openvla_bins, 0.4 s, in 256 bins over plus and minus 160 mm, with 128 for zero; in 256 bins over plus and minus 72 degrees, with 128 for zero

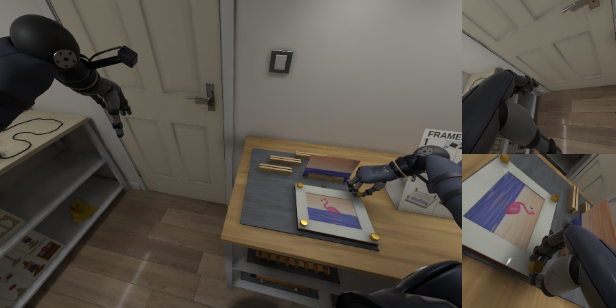R 480 148 646, 0 75 66, -96 -18 21, 13, tips 13 32 124, 23 59 125, 5 60 125, -10 43 56, -22 42 51. L -294 -90 471, 0 75 66, 29 64 -72, 96, tips 15 12 123, 21 -106 124, 4 -106 125, -13 -107 122, -28 -104 102. Base. Camera 587, 0 -75 -66

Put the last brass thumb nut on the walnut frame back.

128 128 127 129 191 184 0 129 128 128 128 128 128 129 129 129 128 128 128 128 128 128 128 128 128 128 128 128 255 128 128 128 128 128 128 128 128 128 128 128 128 128 128 128 128 128 128
